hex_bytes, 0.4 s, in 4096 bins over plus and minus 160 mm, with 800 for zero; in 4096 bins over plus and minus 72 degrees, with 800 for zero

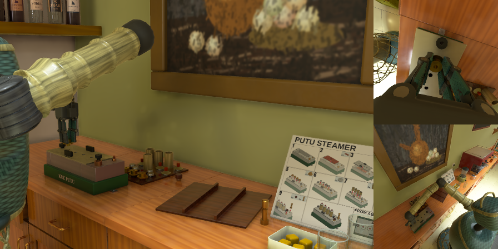R -493 378 1674, -1 100 -1, 68 1 74, 23. Base. Camera 536, 0 19 98, 100 -1 0

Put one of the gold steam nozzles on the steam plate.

7F980B8CE800800800D13800800800
